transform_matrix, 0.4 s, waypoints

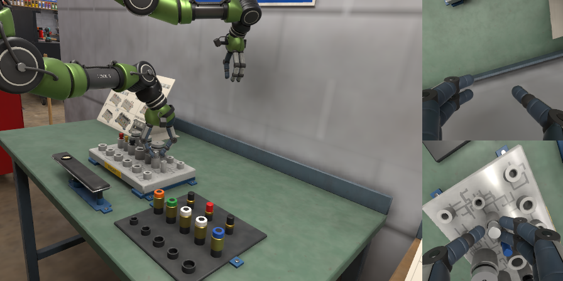R 466 103 90, -6 -1 -100, -99 -13 6, 19, tips 0 -19 145, 12 17 146, -12 17 146. L 744 302 312, 0 0 -100, -17 99 0, 53, tips 0 36 146, 12 -34 147, -12 -34 147. Base. Camera 400 -798 440, 24 92 -32, 97 -22 9
right matrix: 0.127 -0.990 -0.059 0.466 -0.992 -0.126 -0.014 0.103 0.006 0.060 -0.998 0.090; gripper: 0.019; thumb: 0.000 -0.019 0.145; index: 0.012 0.017 0.146; middle: -0.012 0.017 0.146
left matrix: -0.986 -0.170 0.000 0.744 -0.170 0.986 -0.005 0.302 0.000 -0.005 -1.000 0.312; gripper: 0.053; thumb: 0.000 0.036 0.146; index: 0.012 -0.034 0.147; middle: -0.012 -0.034 0.147
base: 0.000 0.000 0.000

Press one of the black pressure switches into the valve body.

right matrix: 0.127 -0.990 -0.058 0.466 -0.992 -0.126 -0.014 0.102 0.006 0.059 -0.998 0.095; gripper: 0.025; thumb: 0.000 -0.021 0.145; index: 0.012 0.020 0.147; middle: -0.012 0.021 0.147
left matrix: -0.986 -0.168 0.000 0.744 -0.168 0.986 -0.004 0.302 0.000 -0.004 -1.000 0.312; gripper: 0.054; thumb: 0.000 0.037 0.146; middle: -0.012 -0.035 0.147
